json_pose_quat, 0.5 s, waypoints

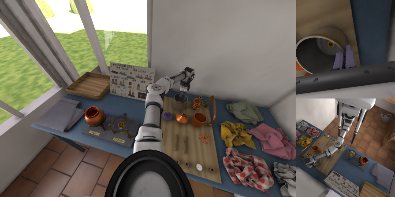R 858 -264 90, -3 1 -100, 97 -25 -3, 4. Base. Camera 249 2 704, 68 2 -74, 3 -100 0
{"arm": {"position": [0.858, -0.264, 0.090], "rotation": [0.013, -0.790, -0.613, 0.009], "gripper": 0.004}, "base": [0.000, 0.000, 0.000]}

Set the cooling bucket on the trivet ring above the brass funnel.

{"arm": {"position": [0.838, -0.234, 0.154], "rotation": [0.014, -0.790, -0.613, 0.010], "gripper": 0.000}}
